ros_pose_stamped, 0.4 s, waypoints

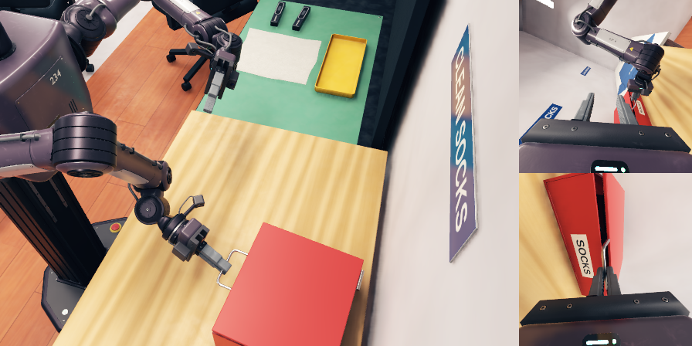R 563 -143 107, 90 -28 -32, 33 -3 94, 6. L 440 151 318, 14 -99 0, -31 -5 -95, 40. Base. Camera 755 -529 961, -18 61 -77, 96 28 0
right_pose: {position: {x: 0.5625, y: -0.1428, z: 0.1072}, orientation: {x: 0.637, y: 0.506, z: 0.329, w: 0.480}}
right_gripper: {position: 0.0057}
left_pose: {position: {x: 0.4398, y: 0.1510, z: 0.3181}, orientation: {x: 0.161, y: -0.688, z: 0.705, w: 0.066}}
left_gripper: {position: 0.0404}
base: {forward: 0.0000, left: 0.0000, turn_left: 0.000}

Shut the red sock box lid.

right_pose: {position: {x: 0.5613, y: -0.1416, z: 0.0934}, orientation: {x: 0.638, y: 0.506, z: 0.329, w: 0.479}}
right_gripper: {position: 0.0000}
left_pose: {position: {x: 0.4398, y: 0.1513, z: 0.3174}, orientation: {x: 0.164, y: -0.688, z: 0.704, w: 0.068}}
base: {forward: -0.0002, left: -0.0002, turn_left: -0.001}
